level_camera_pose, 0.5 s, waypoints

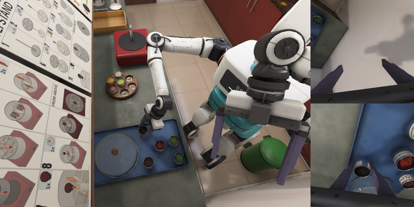R -51 839 315, -39 91 -15, 36 0 -93, 61. L 219 397 67, -3 76 -65, 82 -35 -45, 128. Base. Camera 884, 2 86 50, 100 -2 0
R487710329461591485536500407061 L555599267497576435582465455128 B500500500

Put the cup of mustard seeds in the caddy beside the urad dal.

R487706329461591485536500407039
